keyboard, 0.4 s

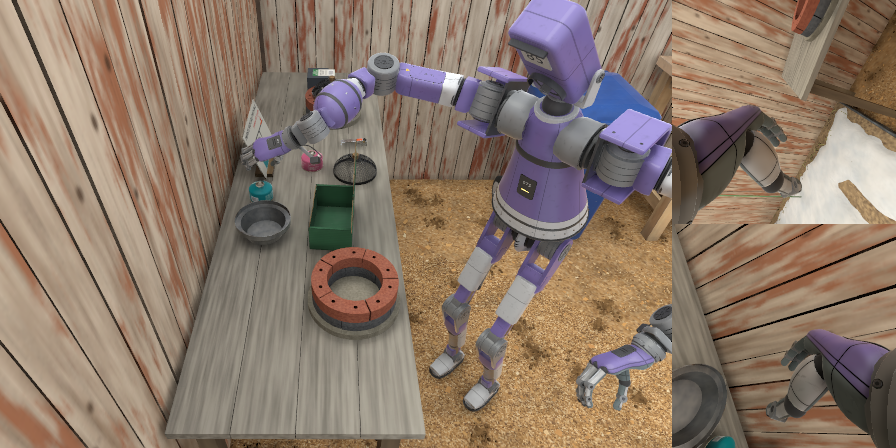R -217 795 1144, -36 80 48, -90 -16 -41, 62, tips 15 8 124, 21 85 126, 4 85 125, -12 85 122. L 579 958 496, -19 79 -59, 98 15 -11, 62, tips 15 -9 125, 21 -85 126, 4 -85 126, -12 -86 122. Base. Camera 1109, 0 67 74, 100 -1 0

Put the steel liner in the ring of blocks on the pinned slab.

B 9 6 -4.2
